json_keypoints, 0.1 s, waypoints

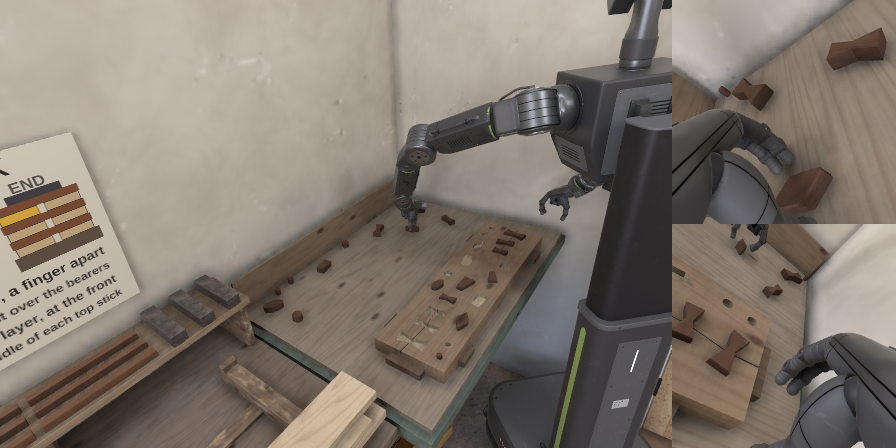R 269 -9 155, 4 2 -100, 86 50 4, 50, tips 13 8 104, 20 70 105, 5 71 106, -9 34 56, -18 33 50. L 522 397 49, 0 0 -100, -90 44 0, 45, tips 12 -10 105, 19 -68 106, 6 -67 105, -9 -34 55, -18 -33 50. Base. Camera -843 743 837, 88 -3 -47, -10 -99 -11
{"right": {"points": [264.0, -11.1, 274.5, 238.3, -26.4, 153.0, 299.1, 9.0, 156.2], "thumb": [13.0, 7.7, 104.2], "index": [20.0, 70.4, 105.2], "middle": [5.0, 71.0, 105.5], "ring": [-8.6, 34.0, 55.7], "little": [-18.3, 32.7, 50.3]}, "left": {"points": [522.9, 397.3, 168.8, 493.5, 411.3, 48.9, 551.3, 382.7, 48.7], "thumb": [12.4, -10.2, 104.8], "index": [19.4, -67.8, 105.7], "middle": [5.6, -66.9, 105.4], "ring": [-8.7, -34.0, 55.1], "little": [-18.2, -32.8, 50.0]}, "base": [0.0, 0.0, 0.000]}

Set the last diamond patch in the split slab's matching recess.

{"right": {"points": [263.7, -12.0, 274.4, 238.1, -27.2, 152.9, 298.7, 8.5, 156.1], "thumb": [13.3, 9.1, 105.0], "index": [20.0, 70.6, 105.2], "middle": [4.9, 71.1, 105.5], "ring": [-8.7, 34.0, 55.8], "little": [-18.1, 32.7, 50.4]}, "left": {"points": [523.5, 395.4, 160.2, 499.4, 407.7, 40.2, 548.1, 383.6, 40.3], "thumb": [12.4, -15.3, 104.8], "index": [19.4, -61.6, 105.7], "middle": [5.6, -60.7, 105.3], "little": [-17.3, -32.8, 49.8]}, "base": [-0.1, 0.0, 0.000]}
